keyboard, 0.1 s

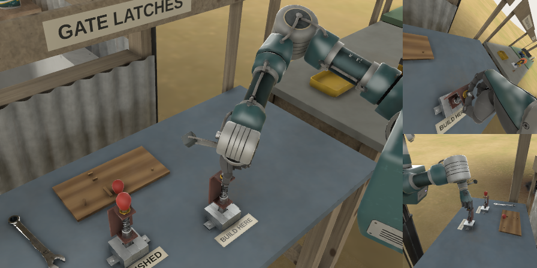R 96 688 717, -2 100 0, 17 0 99, 5, tips 18 32 107, 21 59 109, 7 45 63, -10 43 56, -22 42 51. Base. Camera 837, 3 61 79, 100 -5 0

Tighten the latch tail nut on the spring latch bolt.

> x5
